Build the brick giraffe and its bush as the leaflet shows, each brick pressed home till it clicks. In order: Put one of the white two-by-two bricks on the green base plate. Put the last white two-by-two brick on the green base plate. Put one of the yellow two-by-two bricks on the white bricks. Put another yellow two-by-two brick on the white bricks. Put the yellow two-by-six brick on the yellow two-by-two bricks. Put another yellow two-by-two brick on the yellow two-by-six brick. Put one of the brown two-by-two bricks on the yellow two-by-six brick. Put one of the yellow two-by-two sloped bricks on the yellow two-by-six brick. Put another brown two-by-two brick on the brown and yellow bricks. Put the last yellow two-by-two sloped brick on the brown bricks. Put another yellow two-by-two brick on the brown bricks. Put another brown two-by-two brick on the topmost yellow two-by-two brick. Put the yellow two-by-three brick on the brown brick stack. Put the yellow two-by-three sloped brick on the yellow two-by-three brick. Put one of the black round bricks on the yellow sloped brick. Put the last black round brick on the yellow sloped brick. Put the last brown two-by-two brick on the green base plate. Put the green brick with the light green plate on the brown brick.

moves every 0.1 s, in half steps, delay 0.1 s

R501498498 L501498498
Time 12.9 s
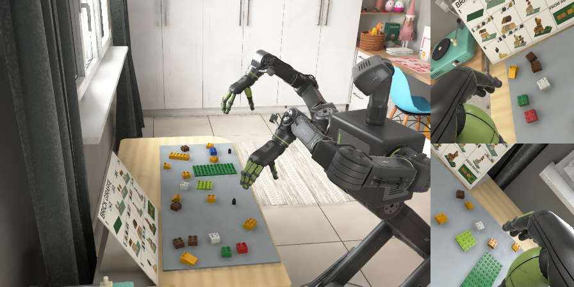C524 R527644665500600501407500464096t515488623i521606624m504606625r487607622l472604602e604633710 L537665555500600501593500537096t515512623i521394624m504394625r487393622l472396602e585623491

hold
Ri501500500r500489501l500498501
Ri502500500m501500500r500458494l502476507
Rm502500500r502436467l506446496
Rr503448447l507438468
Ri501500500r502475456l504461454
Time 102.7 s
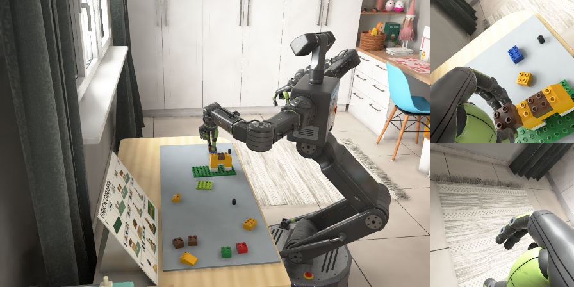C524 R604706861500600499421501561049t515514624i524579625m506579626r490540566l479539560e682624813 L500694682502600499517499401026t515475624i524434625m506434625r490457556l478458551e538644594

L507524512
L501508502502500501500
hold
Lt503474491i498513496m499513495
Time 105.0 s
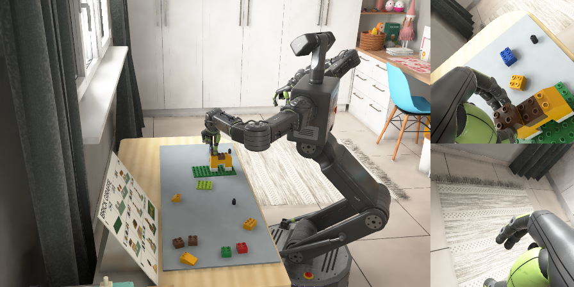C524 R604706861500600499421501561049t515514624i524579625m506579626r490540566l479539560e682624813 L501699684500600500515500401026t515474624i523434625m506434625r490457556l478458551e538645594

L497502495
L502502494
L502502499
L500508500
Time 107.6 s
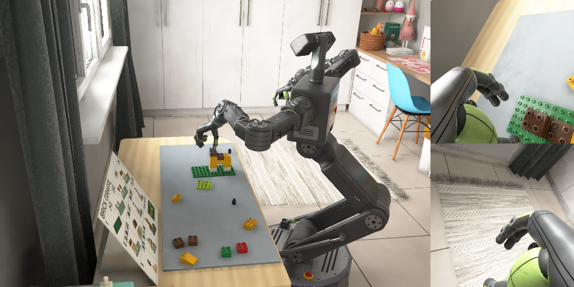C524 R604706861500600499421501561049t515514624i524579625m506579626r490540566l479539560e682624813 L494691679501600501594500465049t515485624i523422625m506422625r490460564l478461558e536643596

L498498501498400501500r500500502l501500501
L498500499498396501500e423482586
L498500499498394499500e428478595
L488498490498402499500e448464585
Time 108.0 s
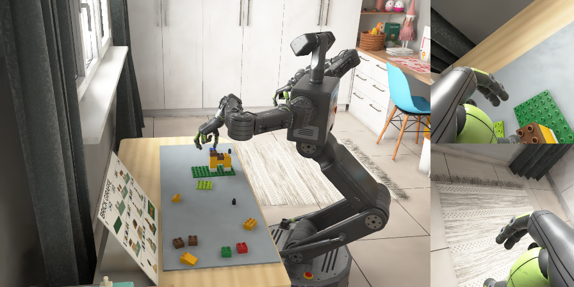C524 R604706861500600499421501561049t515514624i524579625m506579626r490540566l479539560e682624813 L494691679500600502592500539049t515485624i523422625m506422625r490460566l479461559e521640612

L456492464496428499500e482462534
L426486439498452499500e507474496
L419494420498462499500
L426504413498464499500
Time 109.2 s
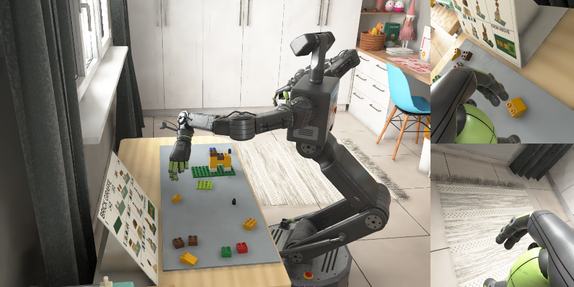C524 R604706861500600499421501561049t515514624i524579625m506579626r490540566l479539560e682624813 L464706628501600501518499598049t515485624i523422625m506422625r490460566l479461559e526642606

L500558450498484501500
L503544476
L503522490
hold
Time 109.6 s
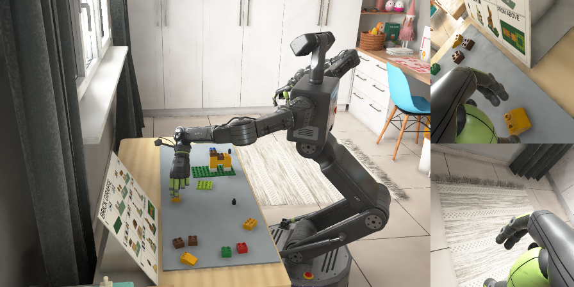C524 R604706861500600499421501561049t515514624i524579625m506579626r490540566l479539560e682624813 L464715620500600500511500599049t515485624i523422625m506422625r490460566l479461559e527645604

hold
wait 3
L499498502
hold
hold
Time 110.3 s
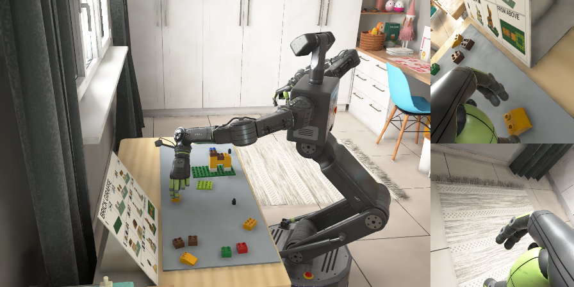C524 R604706861500600499421501561049t515514624i524579625m506579626r490540566l479539560e682624813 L464715621500600500511500599049t515485624i523422625m506422625r490460566l479461559e527645604

L500500500
hold
L500506500
L499526504
L496538505t500491500i500508500m500508500
L498526501t500488500i500512500m500512500
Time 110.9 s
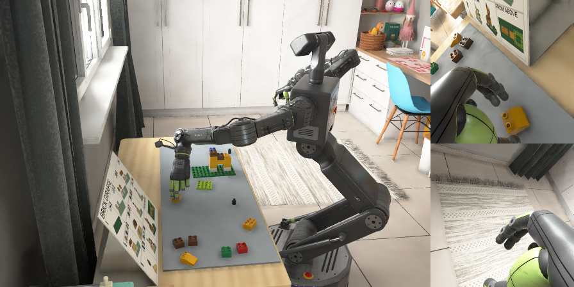C524 R604706861500600499421501561049t515514624i524579625m506579626r490540566l479539560e682624813 L464719621500600500511500599048t515485624i523422625m506422625r490460566l479461559e525647606

L498508499t500489500i500512500m500512500
Lt501500500i500501500m500501500
L500492500t501488497i499505498m500504498r500500498l500500499
L500482500t503473491i499511496m500510495r500500497l500500497
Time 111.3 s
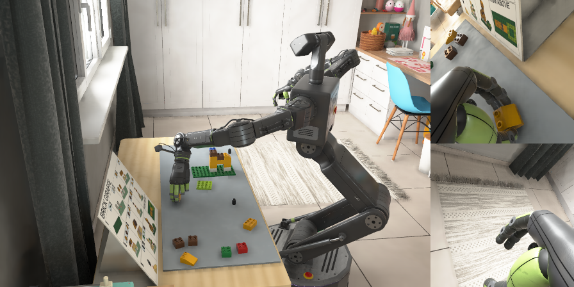C524 R604706861500600499421501561049t515514624i524579625m506579626r490540566l479539560e682624813 L464721621500600500511500599031t515477624i523431625m506431625r490460566l479461559e525647606

L501470502t504465486i498518494m500517493
L504456507t504467487r500500497
L508454509i498519494m499518493r500500497l501499498e506482495
L505472506l501499498
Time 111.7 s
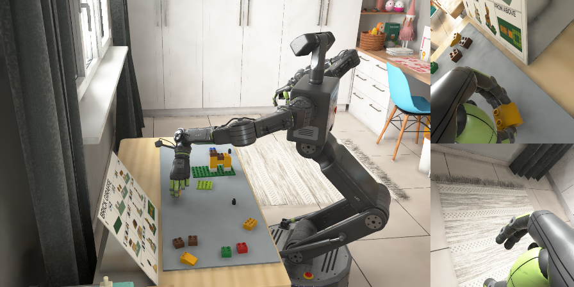C524 R604706861500600499421501561049t515514624i524579625m506579626r490540566l479539560e682624813 L464714622500600500511500599026t515473623i523432625m507432624r490460562l479461556e526645605

L501492502r500500497l500499498
Lt504466486l500500498
Lt504467487i497517495m499516494r500499497l500500498
L500500500500512500500t504468488i498516495m499515494l500499498
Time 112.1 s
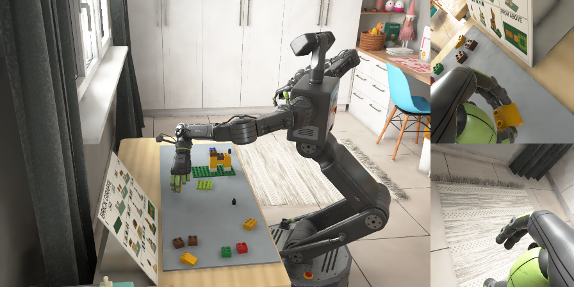C524 R604706861500600499421501561049t515514624i524579625m506579626r490540566l479539560e682624813 L465712623500600500511500599025t515474624i524433625m507433624r490460559l479460554e526644605

L500500500502548499500t503469488r500499498l500499498
L500500500502582499500t503471489i498515495m499514494
L501498498502598501500t503472490m499514495r499499499
L500498500502600501500i498514496r499499499
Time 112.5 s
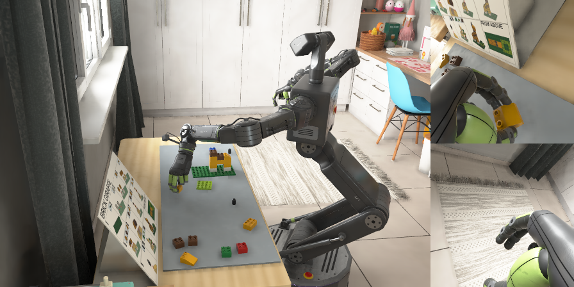C524 R604706861500600499421501561049t515514624i524579625m506579626r490540566l479539560e682624813 L465712623501600500551499586026t515474624i523433625m506433625r490459557l478459552e536645595

L500500500502600501500m500513495
L500500500502598501500r500499499
L500498500502594501500t503473491
L500498500502588501500r500499499
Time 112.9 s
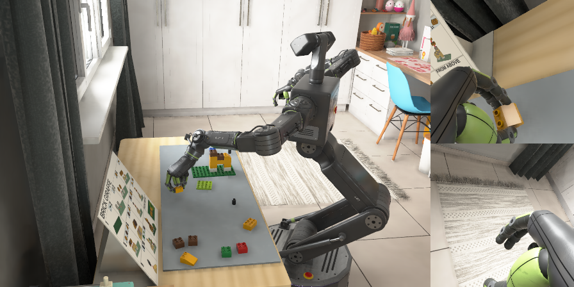C524 R604706861500600499421501561049t515514624i524579625m506579626r490540566l479539560e682624813 L465712623501600500596499530026t515474624i524433625m507433625r490458556l478459551e551647586

L498500499502580501500t503474491
L498500499502574501500i498513496
L498496501502566501500
L505480510502546501500t503472490i498514496
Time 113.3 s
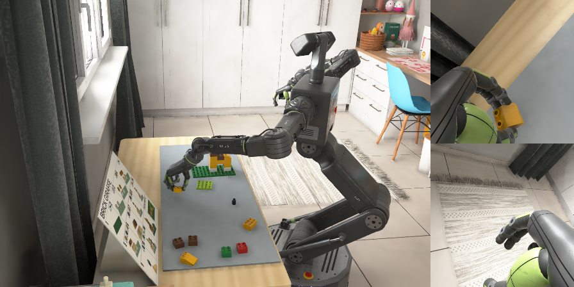C524 R604706861500600499421501561049t515514624i524579625m506579626r490540566l479539560e682624813 L465712623500600500596499472026t515474624i524433625m507433625r490457556l478459551e554647584

L516466524501528502500t503471489i498515495m499514494e511506497
L531454543499526502500e516508494
L543448559500532500500e514506496
L549450567500534500500e509502498
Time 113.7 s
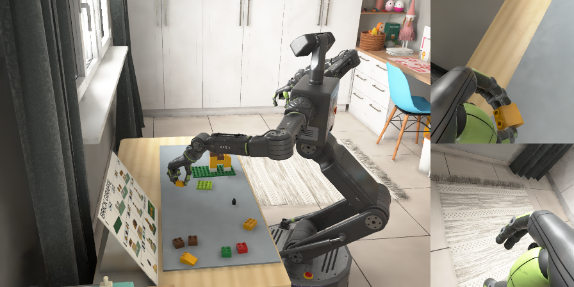C524 R604706861500600499421501561049t515514624i524579625m506579626r490540566l479539560e683625813 L470704630499600500586501449026t515474624i523433625m507433625r490457556l478459551e557648583

L550456571500536500500t503470488e506502500
L552462572501538498500
L551466574502538499500m499515494
L553470576502536501500t503469489i499516495
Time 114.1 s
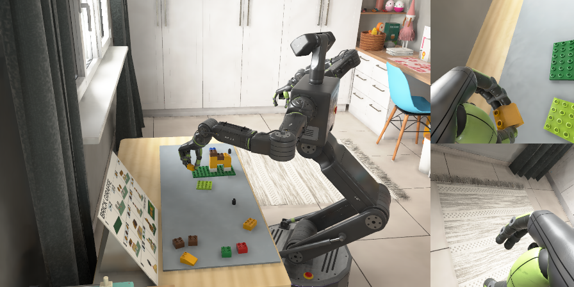C524 R604706861500600499421501561049t515514624i524579625m506579626r490540566l479539560e682624813 L481695645499600500568501427026t515474624i523433625m507433625r490457556l478459551e558648583

L555474577500536500500
L556480577501536498500
L556486577502538499500t503471489i498514495m499514494
L554494579502536499500t503472490i498514496m499513495
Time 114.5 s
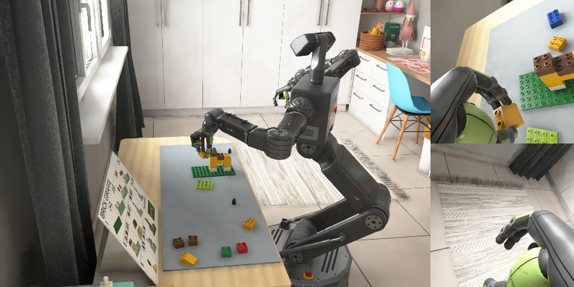C524 R604706861500600499421501561049t515514624i524579625m506579626r490540566l479539560e682624813 L494689662498600501546501411026t515474624i524433625m507433625r490457556l478459551e553647585

L554502579502536501500t503473491i498513496
L553514576502536501500t503474491m499512495
L548528571502532499500
L531538549501520498500
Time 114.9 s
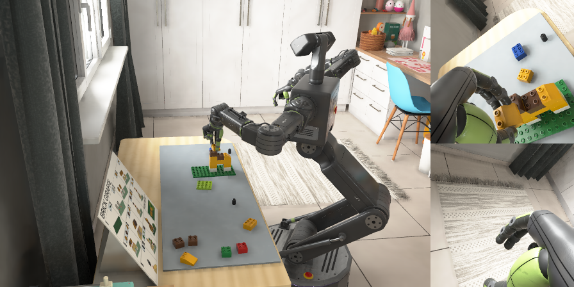C524 R604706861500600499421501561049t515514624i524579625m506579626r490540566l479539560e682624813 L506691679498600502520502402026t515474624i524433625m506433625r490457556l478459551e544645590

L516538524
L506524508e496496505
Lt503473490m500513495
hold
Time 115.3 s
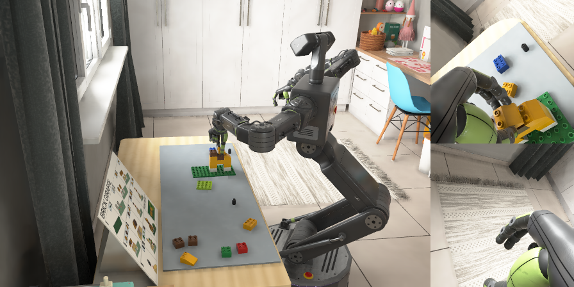C524 R604706861500600499421501561049t515514624i524579625m506579626r490540566l479539560e682624813 L509698684498600502514502401026t515474624i524433625m506433625r490457556l478459551e542644591

hold
Lt503472490i498514496
hold
L496500499
hold
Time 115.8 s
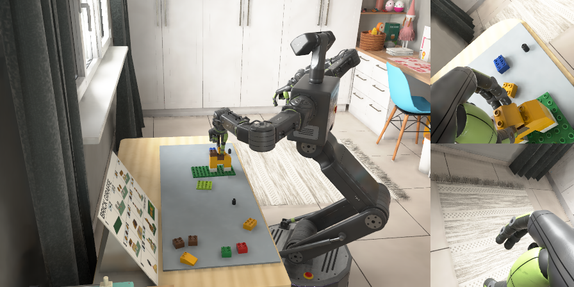C524 R604706861500600499421501561049t515514624i524579625m506579626r490540566l479539560e682624813 L509698684498600502515502401026t515474624i524433625m507433625r490457556l478459551e542644591

hold
hold
L494504498
L490508497500498500500t503473491
L492508498
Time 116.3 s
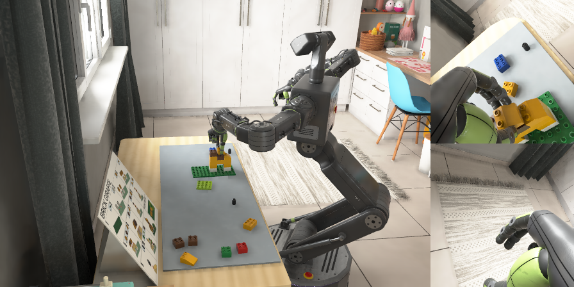C524 R604706861500600499421501561049t515514624i524579625m506579626r490540566l479539560e682624813 L508699684498600502515502401026t516474624i524433625m507433625r490457556l478459551e541644591

L496506499
L496504501
hold
L497502497
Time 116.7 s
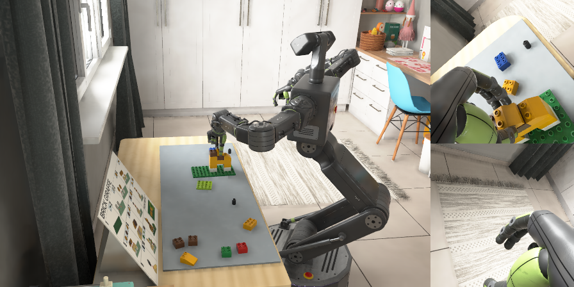C524 R605706861500600499421501561049t515514624i524579625m506579626r490540566l479539560e682624813 L507699684498600502515502401026t516474624i524433625m507433625r490457556l478459551e541645592

L497502495
L501502496
L504502499
L501502502
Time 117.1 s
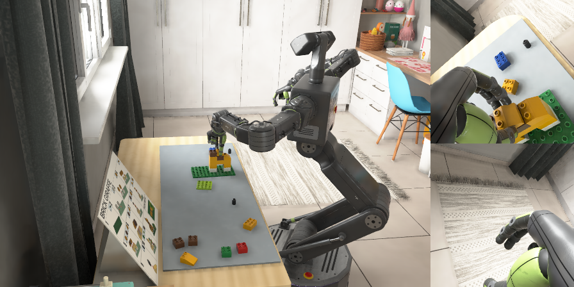C524 R604706861500600499421501561049t515514624i524579625m506579626r490540566l479539560e682624813 L508699684498600502515502401026t516474624i524433625m507433625r490457556l478459551e542645591

L497502503
hold
L498506499
L499514498
